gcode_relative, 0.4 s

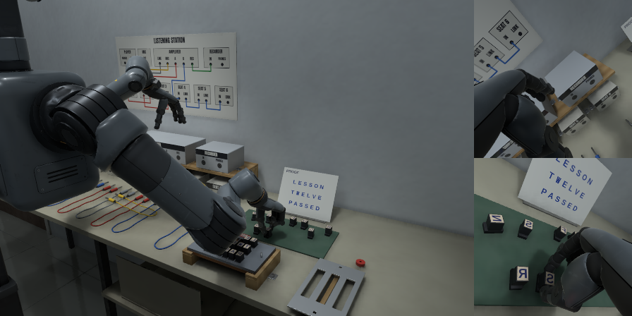R 615 -245 36, 0 0 -100, 95 -32 0, 8, tips 17 28 123, 25 62 125, 6 44 74, -13 40 67. L 583 168 345, 0 0 -100, -100 0 0, 96, tips 17 13 122, 29 -106 123, 6 -107 125, -18 -107 121. Base. Camera -225 -776 607, 75 59 -31, 61 -79 -1

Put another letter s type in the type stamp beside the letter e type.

T1 G91 G1 X0.2 Y-0.1 Z4.0 A0.0 B0.0 C0.0 S0.0
T1 M100 (thumb) 0.9 3.4 -0.8
T1 M100 (index) 0.6 -3.8 -0.3
T1 M100 (middle) 0.0 -0.1 -2.5
T1 M100 (ring) 0.1 0.1 -2.4
